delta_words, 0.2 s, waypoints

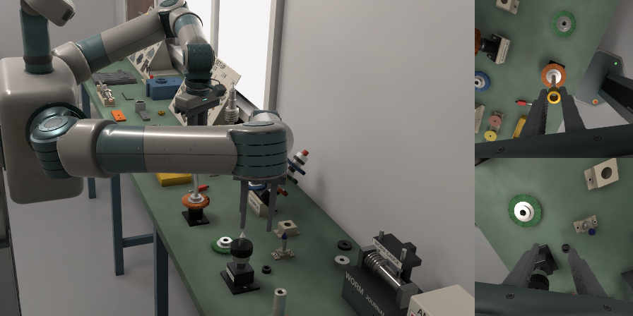R 85 771 1245, -2 98 -17, 99 0 -13, 56. L -80 659 1441, 0 100 0, -61 0 -79, 22. Base. Camera 1730, 2 43 90, 100 -5 0

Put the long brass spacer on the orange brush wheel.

R down 1 tipaway 0 L down 11 close 10 B500500500
